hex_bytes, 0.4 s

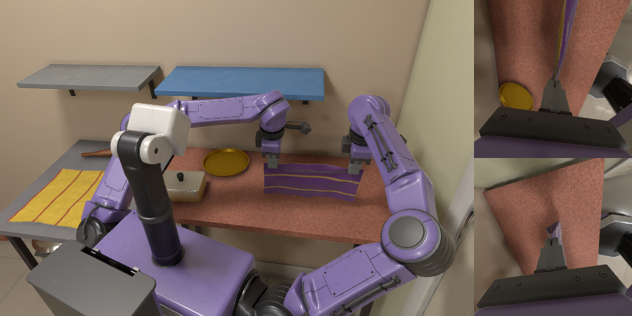R 296 585 725, 4 98 20, -19 21 -96, 2. L 72 585 770, 4 98 20, -19 20 -96, 2. Base. Camera 1536, -4 59 81, 100 6 0

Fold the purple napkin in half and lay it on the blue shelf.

800800800800800800FA6800800800800800800FAF800800800
